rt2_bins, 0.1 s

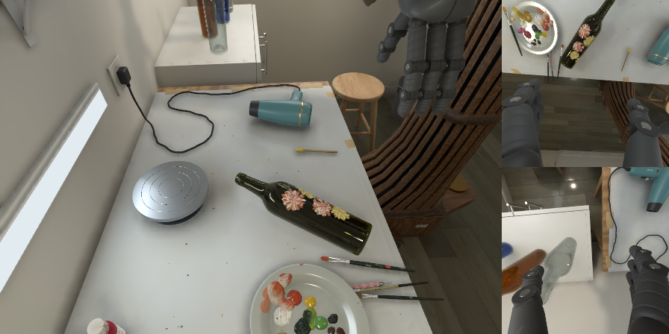R 699 -237 314, 0 0 -100, 0 100 0, 126, tips 0 -75 145, 23 74 147, 0 74 147, -23 74 147. L 399 461 300, 0 0 -100, 0 -100 0, 126, tips 0 76 145, 23 -74 147, 0 -74 147, -23 -74 147. Camera 625 838 516, 1 -69 -73, -100 2 -3

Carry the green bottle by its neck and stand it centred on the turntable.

0 128 128 128 128 128 128 0 128 128 128 128 128 128 128 128 128 128 128 128 128 128 128 128 128 128 0 128 127 128 128 129 128 128 129 128 128 129 128
